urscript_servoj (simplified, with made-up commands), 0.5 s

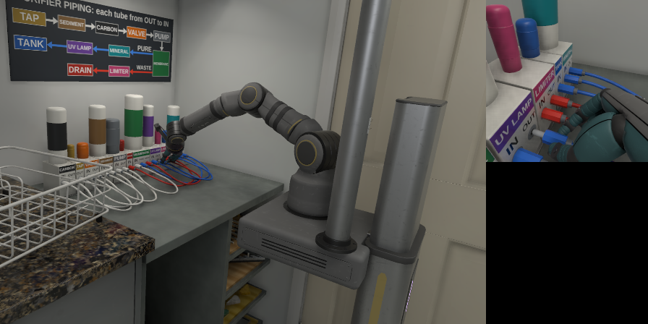R joints 19 61 24 66 95 -44 -23, 701 -130 51, 65 8 -75, -4 -99 -14, 3, tips 14 28 103, 14 50 104, 5 38 53. Torso joints 580. Base. Camera -251 924 447, 48 -84 -26, -85 -52 9
servoj([0.3233, 1.0710, 0.4264, 1.1564, 1.6575, -0.7657, -0.3990])
rq_move(245)
set_thumb([0.014, 0.028, 0.103])
set_index([0.014, 0.050, 0.104])
set_middle([0.005, 0.038, 0.053])
set_torso([0.580])
set_base([0.000, 0.000, 0.0000])

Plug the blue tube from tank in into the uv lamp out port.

servoj([0.3157, 1.0955, 0.4316, 1.1120, 1.6686, -0.7755, -0.4239])
rq_move(255)
set_thumb([0.014, 0.041, 0.099])
set_index([0.015, 0.038, 0.100])
set_base([0.000, 0.000, 0.0005])
